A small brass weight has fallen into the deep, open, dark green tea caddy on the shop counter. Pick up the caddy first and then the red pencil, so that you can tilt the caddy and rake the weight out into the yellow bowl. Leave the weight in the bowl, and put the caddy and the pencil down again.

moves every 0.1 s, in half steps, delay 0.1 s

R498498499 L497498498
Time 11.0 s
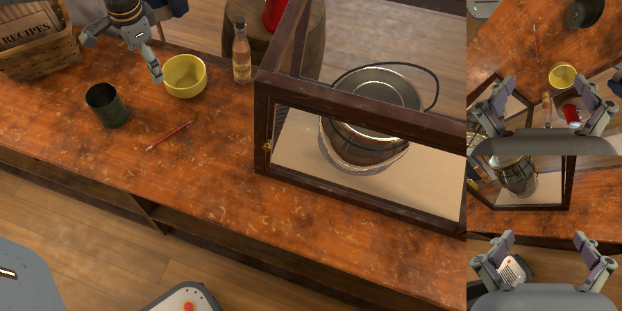C563 R591659257506560580595522477106e513622177 L445658393500600500445500583106e376581355

R498504499 L497502498
R498518499e501518503 L497516498e501526498
R499534497e501536503 L498532496e500538500
R499544497e502550501 L498544496e501544503
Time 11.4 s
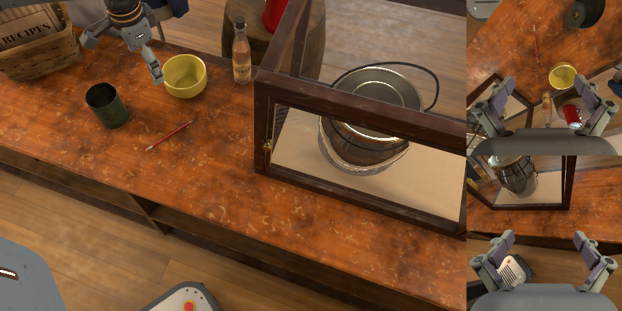C563 R590661257506560580595522477106e513622178 L445660393500600500445500583106e376582355

R499538497e502544501 L499538497e502542501
R499522497 L497522498
L497508498
hold
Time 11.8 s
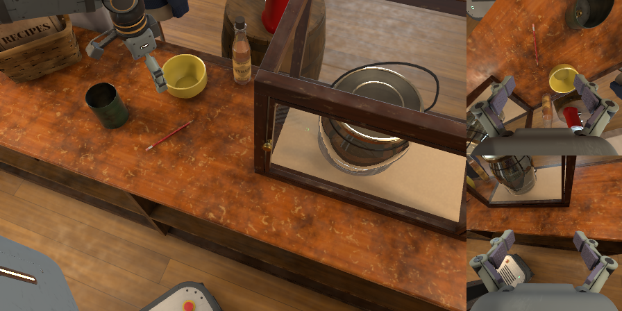C563 R591667257506560580595522477106e513629177 L446666393500600500445500583106e376588355

hold
R498500499
hold
hold
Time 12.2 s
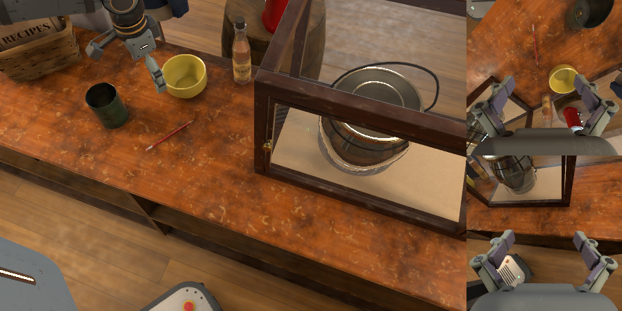C563 R591667257506560580595522477106e513629177 L445666393500600500445500583106e376589355

R496498502503496495500 L497502498504494500500
R491498506507492488500 L495508497506488501500
R485500517513486480500 L490518496512478503500
R479502522517482473500 L488526497516468505500
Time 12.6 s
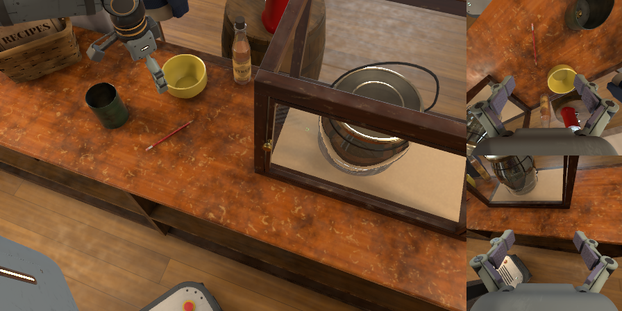C563 R590667258506558581596519480106e513630177 L445667393499600502441498581106e376589355

R475502529522478469500 L483528497520462505500
R471502531524476465500 L479528496521458504500
R470500533525476464500 L474526496524458503500
R468500532523478463500 L471526494524456503500
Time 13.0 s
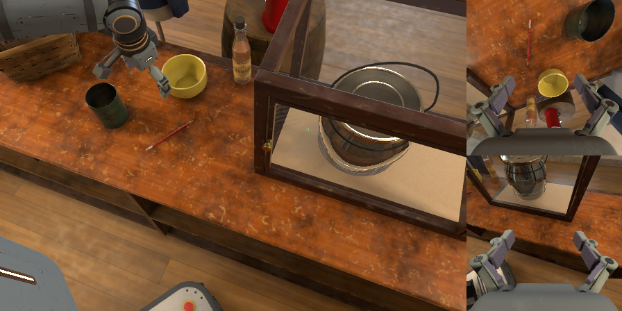C563 R586667263504547588600503493106e510632178 L443672393495599512426488566106e375593353

R468498532524478461500 L471524494523456500500
R468498532524478461500 L468522492523456500500
R467498531524478461500 L466520493524458499500
R467500531524480461500 L465520492525458497500
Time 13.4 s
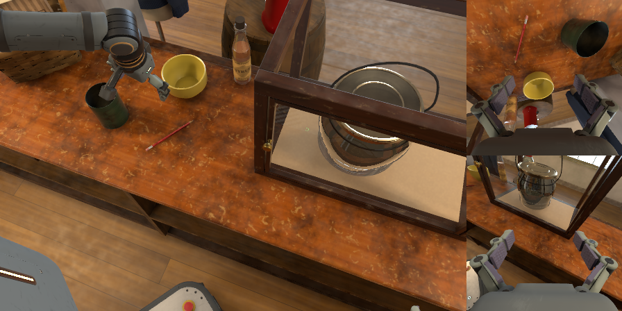C563 R581667268502534594598480505106e507635181 L438677392489597524412480543106e373593352

R465498530524480461500 L463520491525458497500
R465498530524480461500 L460518492526458495500
R463496529524480461500 L459516491525458494500
R462498528525482459500 L456514491525460494500
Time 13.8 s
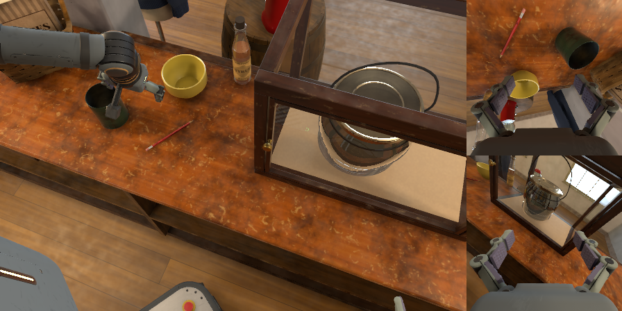C563 R575667274497520598590458512106e505637185 L432681391484592535404477517106e371593351

R462496528525482459500 L452512489525460494500
R462496528525482459500 L449510487526458495500
R460496527525482459500 L447510486528458494500
R460496527525484459500 L447510486526458492500
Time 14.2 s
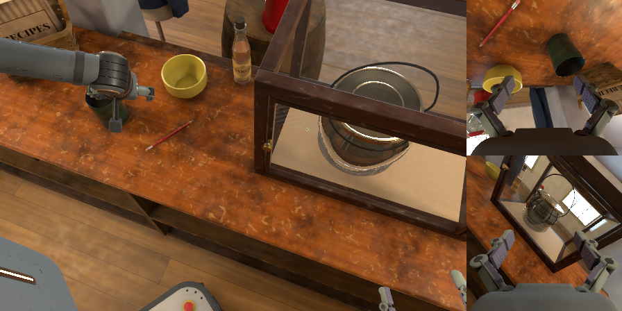C563 R569667279490507599576436513106e504639190 L425683390478587544402480491106e369592350

R459496524525484459500 L448510489525460490500
R459494524525484459500 L450510493525460487500
R459496524524486461500 L456514499524462484500
R462496523525486464500 L459518505522466483500
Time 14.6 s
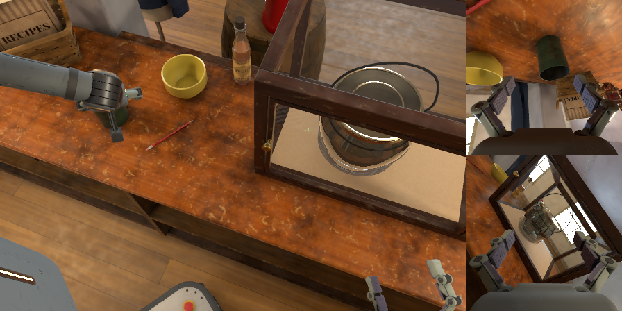C563 R562667283481496598558419508106e504640196 L416685388472582550407489466106e367592348

R468496518521490470500 L460522511516476486500
R475496513515492476500 L463524515510486492500
L475518510505494496500
R493498500504496493500 L485510505
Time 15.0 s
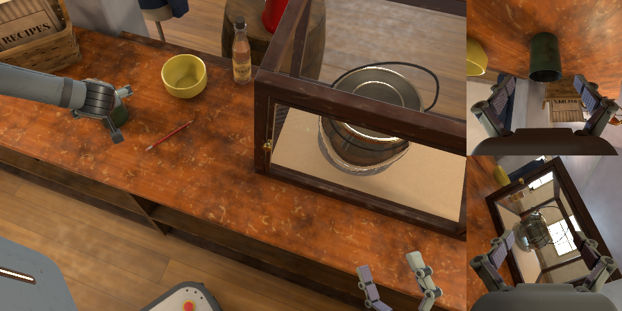C563 R557667287475489596543410501106e504640201 L410690390471580553412500453106e365593345

R497498498501498498500
hold
hold
hold
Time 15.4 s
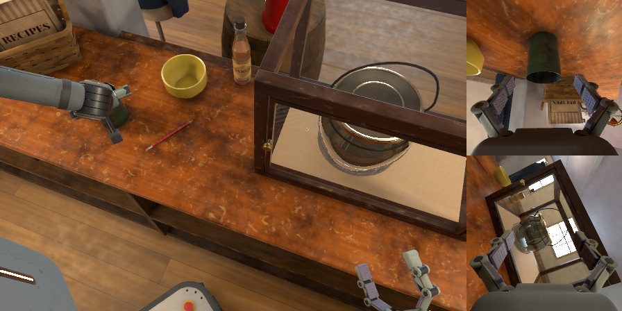C563 R557666287473489596541409501106e504640202 L409691391471579554412500452106e364594344

hold
hold
R499496494 L499494494
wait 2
R500498496
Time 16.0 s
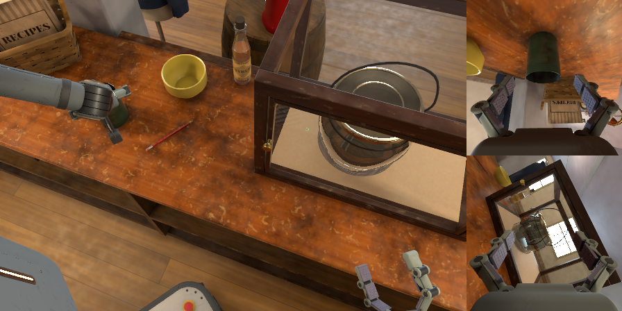C563 R557666287473489596541409501106e504640202 L409690390471579554412500452106e364593345

hold
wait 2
L496506507
L491518518
L484538533
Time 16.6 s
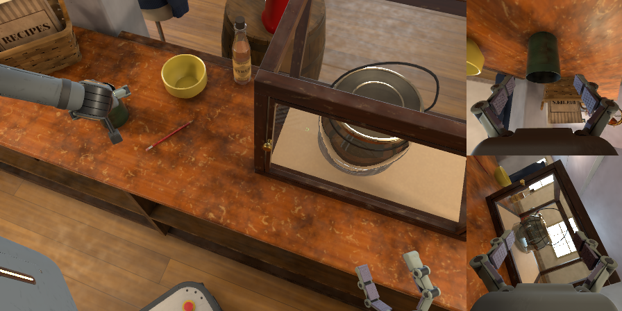C563 R557666286473489596541409501106e504640201 L409690391471579554412500452106e364594345

L480552539
L479558541
L480556537
L482546529
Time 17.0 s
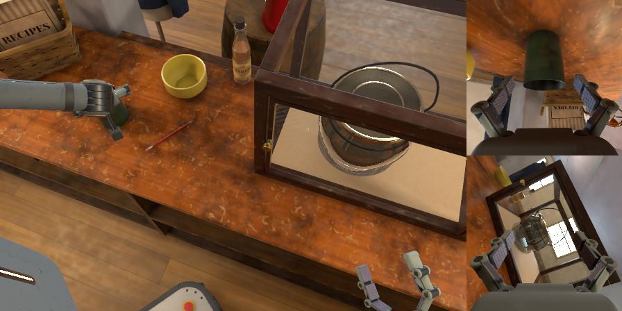C563 R557666286473489596541409501106e504640201 L406698397471580553412500452106e363606336

L486536522
hold
L495508504
hold
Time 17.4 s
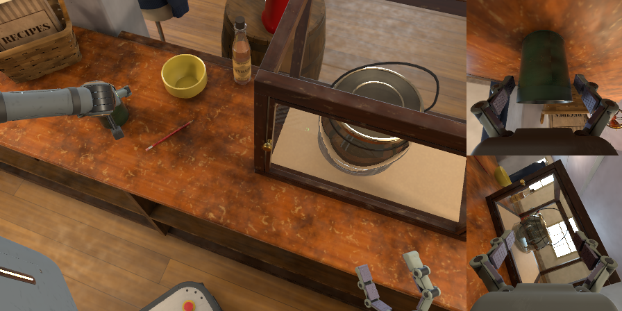C563 R557666286473489596541409501106e504640201 L404705402471579553412500452106e366614332

hold
hold
L499498497500500500460
L499498497500500500460
L499496497500500500460
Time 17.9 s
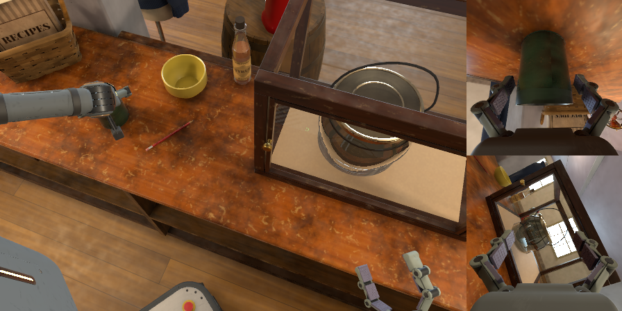C563 R557666286473489596541409501106e504640201 L404705402471579554412500452105e366614331

L498496499500500500460
L498496499500500500460
L498498499500500500490
L501498498500500500490
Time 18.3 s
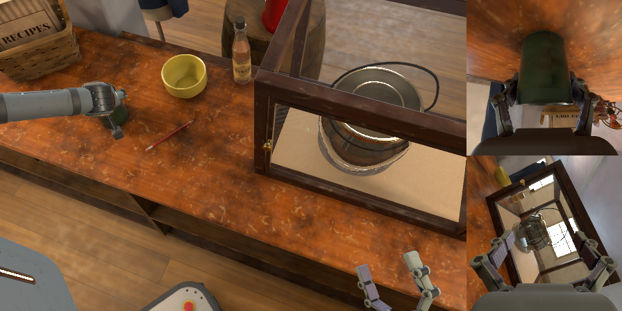C563 R557666287473489596541409501106e504640201 L404705402471579553412500452081e366614332

L501498498500500500490
hold
hold
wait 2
R497498501501500498500 L498478499
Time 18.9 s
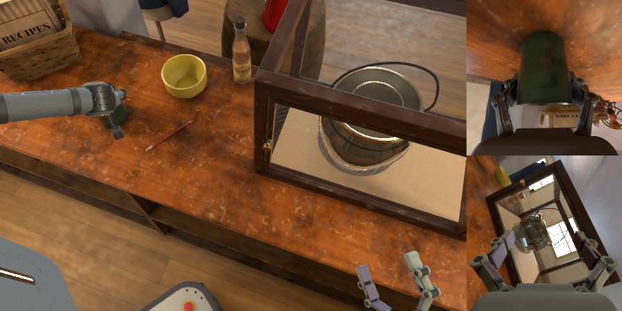C563 R557666286473489596541409501106e504640201 L404705402471579553412500452080e366614332

R496498502503498495500 L500460496499504502500
R490498505505496492500 L520440487493514500500
R487498506509496489500 L545438469487524499500
R482498506511494486500 L579450448481530493500
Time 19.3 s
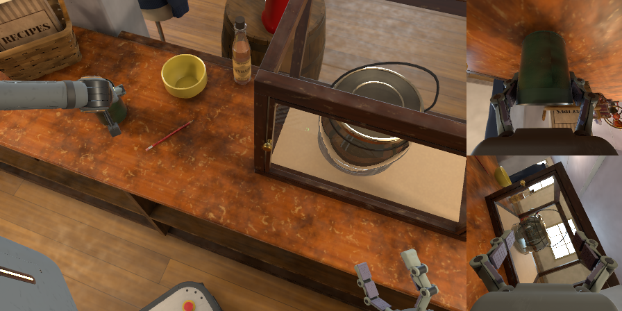C563 R556666287472488595539408500106e505639202 L405699401473580553410499456080e364608336

R481498507513494482500 L603464429480532487500
R480496509514494478500 L616474419478530482500
R477496511515492476500 L622474418479528480500
R475496510515492476500 L623472416480528478500
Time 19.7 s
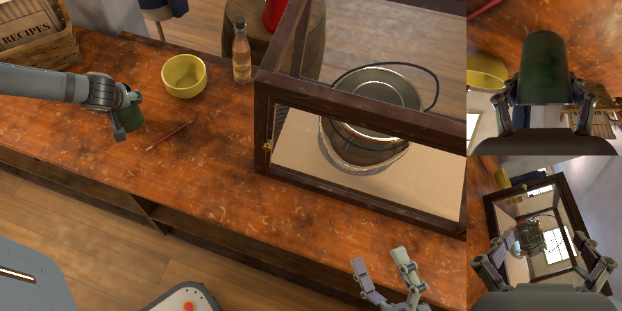C563 R553666289468484593529404494106e505639205 L421694391488587547404501472080e365597344

R474496512515492476500 L621470415481528477500
R475496510516492477500 L620466412483528475500
R475498510516492477500 L617464410482528472500
R475498510516492477500 L615460409480528471500
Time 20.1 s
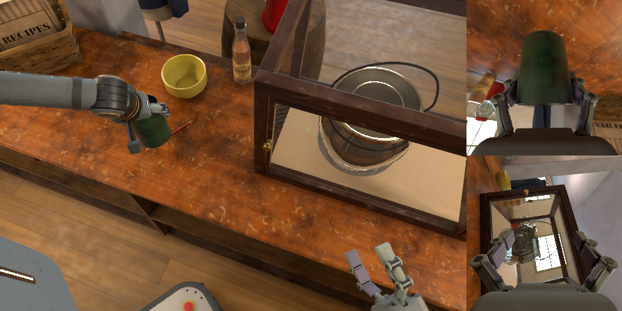C563 R549666292461481590516402486106e506638209 L441689377506592538401511487080e365603341

R475496510515492476500 L612458407480530471500
R474496512515492476500 L612454407480530468500
R475496510516492477500 L608454405480530468500
R475496510516492477500 L607452404479530466500
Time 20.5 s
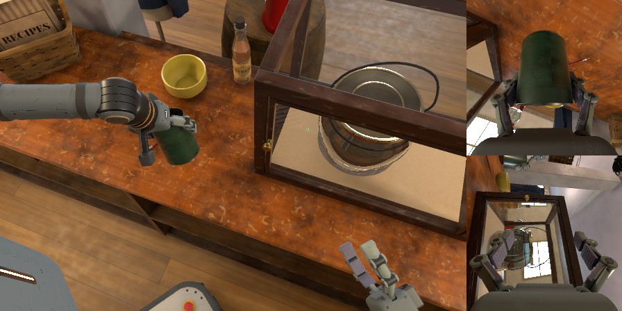C563 R545666294454478586504403478106e508637213 L460683362526593525404527501080e366611335

R473498509515492479500 L603450402479532466500
R475496510515492479500 L601448402479532466500
R473496509516492477500 L597448405479530466500
R475496510515492476500 L595446408478530463500
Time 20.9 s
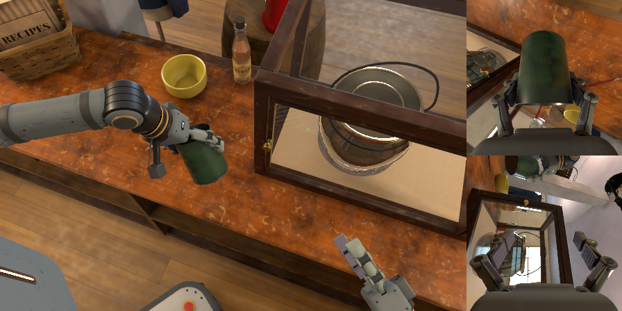C563 R541666296448477582493405469106e509636217 L477675346546589508412545513080e370622327

R475496510515492476500 L593446411479528461500
R475498510515492479500 L592446416479528461500
R475496510515492479500 L595448423479528461500
R479498508514494481500 L597452431480528460500
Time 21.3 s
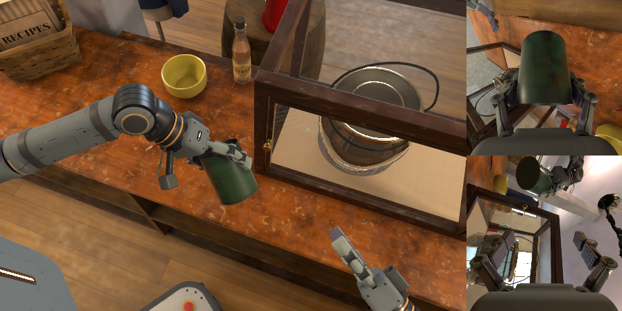C563 R537665298441477578482410460106e511634220 L492667332563577489426564520080e378634315

R481496507511494483500 L602456438480526460500
R485498505508496486500 L605462448481524462500
R487498502505496492500 L605468457482524465500
R493498500 L591478467485520472500
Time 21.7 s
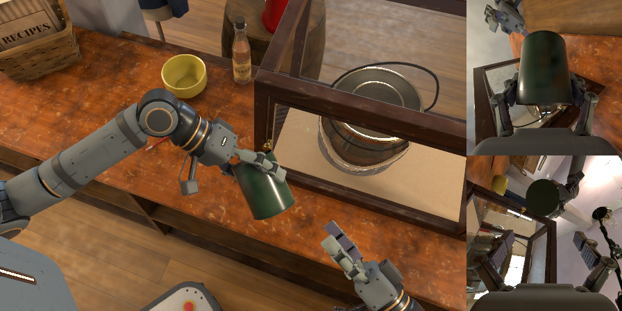C563 R534665299437478574475415453106e512633223 L509660323575560472445580522080e393643303

L571484476489516477500
L542490486492508486500
L519494493495504492500
hold
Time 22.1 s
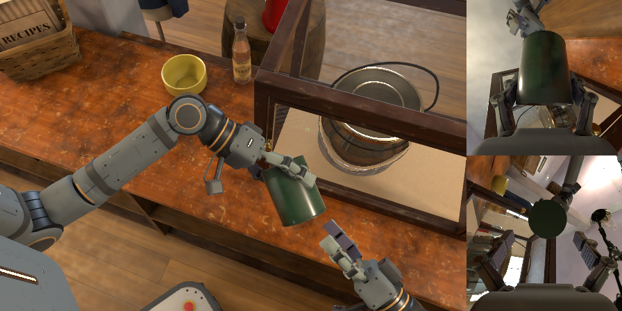C563 R534666300436478574475416453106e512632224 L521658319579548462457588521080e407646299

hold
R497496498
hold
hold
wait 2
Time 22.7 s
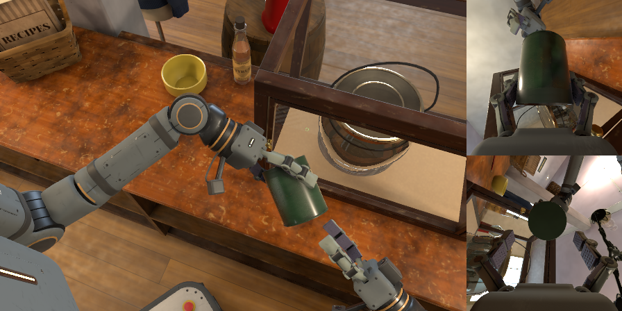C563 R534665300436478574475416453106e512632224 L521658319579548461457588521080e408646299

hold
R496496500 L496498500
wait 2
R497496498
hold
L498498499
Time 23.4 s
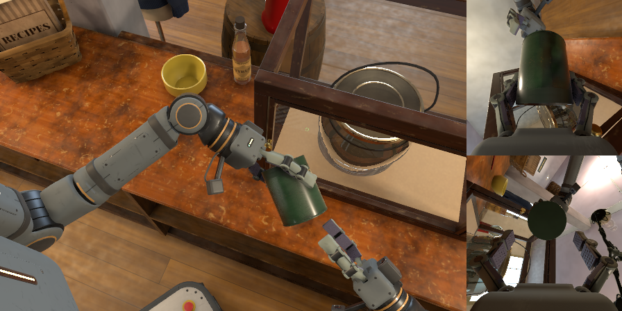C563 R534665300436478574475416453106e511632223 L521658319579548461457588521080e408646299

hold
R492494502
R482488510501502498500
R468480525
R452474543
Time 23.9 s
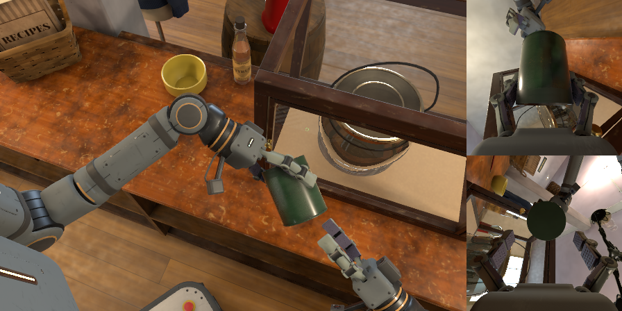C563 R533665300436478574475416453106e510634223 L521658319579548461457588521080e408646299

R445472555
R445476558
R454480551
R464486539 L498498499
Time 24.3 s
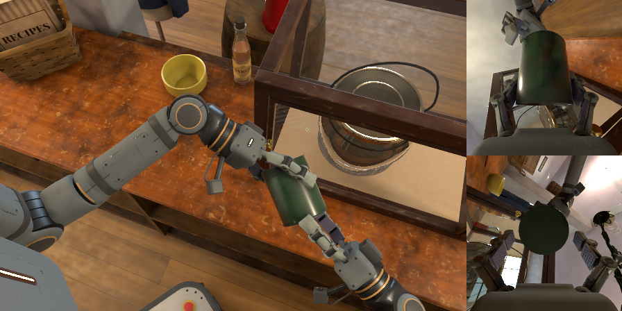C563 R525661308437478574474416452106e501638224 L521658319579548461457588521080e408646299

R475490525
R485492512
R493496503
hold
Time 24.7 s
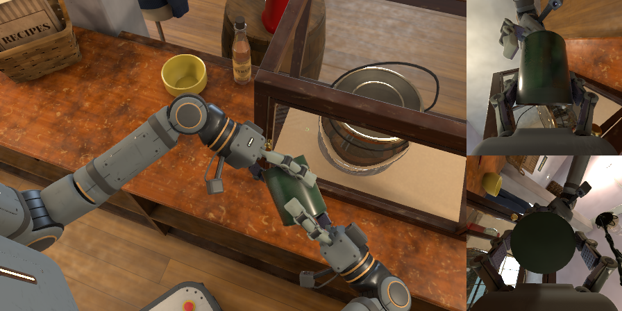C563 R520659314437478574474416452106e497638226 L521658319579548461457588521080e408646299

hold
R499498497500502500460
R499498497500502500460
R498498496500500500460
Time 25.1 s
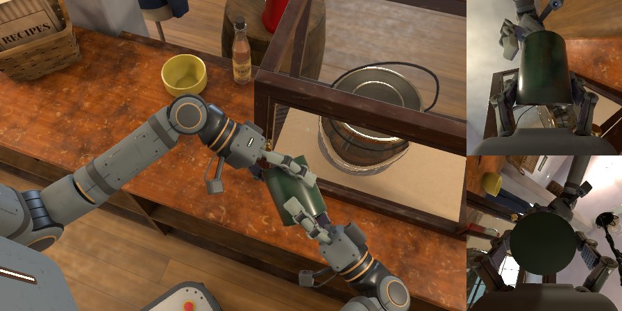C563 R520659314437478574474416453104e497638227 L521658319579548461457588521080e408646299

R497498498500500500460
R497498498500500500460
R498496499502500501490
R498496499502500501490
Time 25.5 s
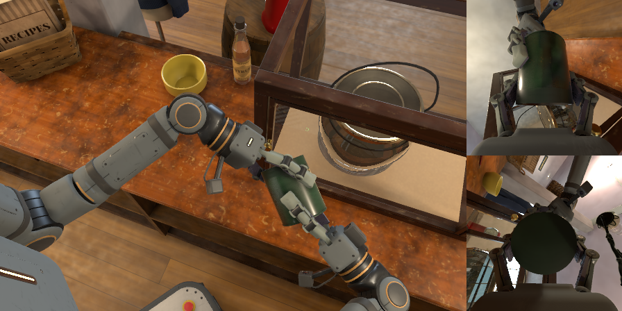C563 R520659314437478575473416453082e497639226 L521658319579548461457588521080e407646299

R498496499500500500490
R497496498500500500500
hold
hold
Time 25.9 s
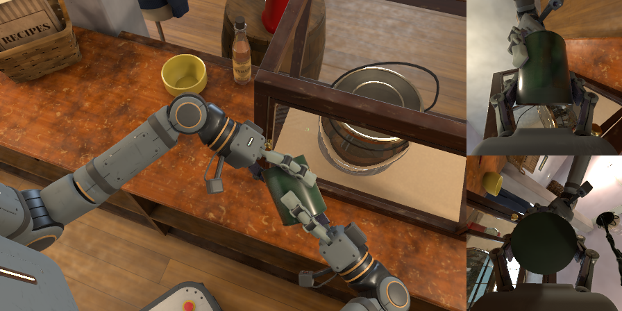C563 R520659314437478575473416453082e497639226 L521658319579548461457588521080e407646300

hold
hold
L499500497500500500525
hold
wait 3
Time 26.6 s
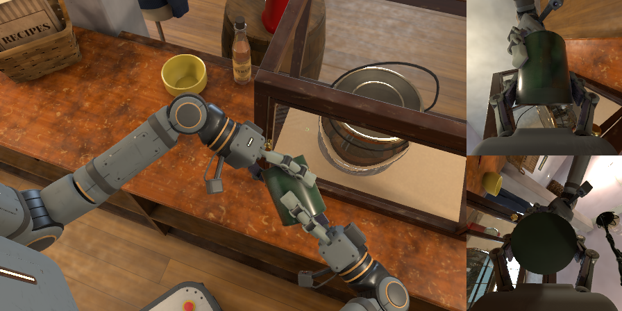C563 R520659314437478575474416453082e497639226 L521658319579548461457588521085e408646299

hold
hold
hold
R499498497
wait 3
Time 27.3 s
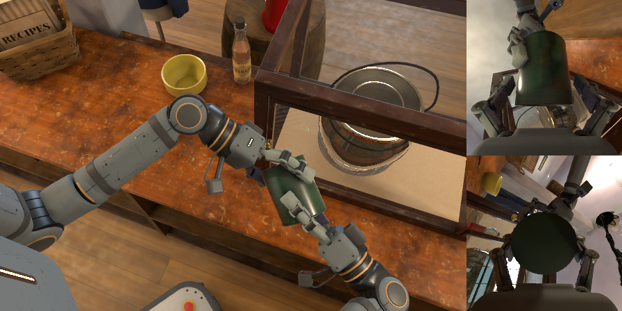C563 R520659314437478575474416453082e497639226 L521658319579548461457588521106e408646299

L488490504
L474482512
L450468523
L432458533503500499500
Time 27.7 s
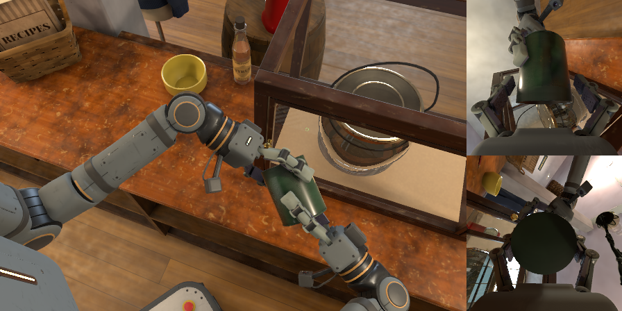C563 R520659314437478575474416453082e497639226 L519657320579548461457588521106e406645301

L419452539509504501500
L415456542518508502460
L425478545527514505460
L438504551535516508460
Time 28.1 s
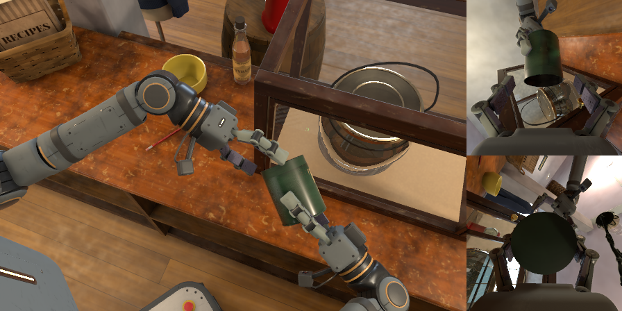C563 R520659314437478574474416453082e497639226 L507650326578550462457587525106e389637319

L447534566540514511460
L449552579544512513460
L446562591544512513461
L442566598544512513500
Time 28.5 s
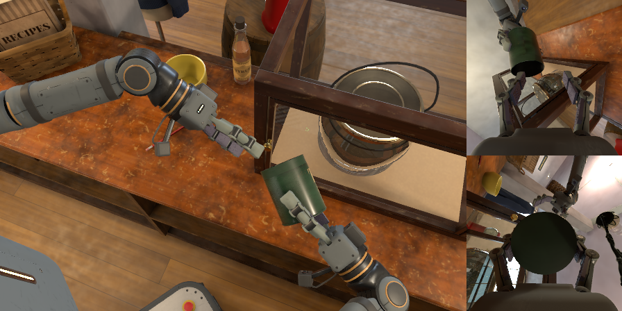C563 R520659314437478575474416453082e497639226 L498654337572562468455577546065e378623334

L440564604542510512500
L441562607541508514500
L441558610541508514500
L443554611539508513500
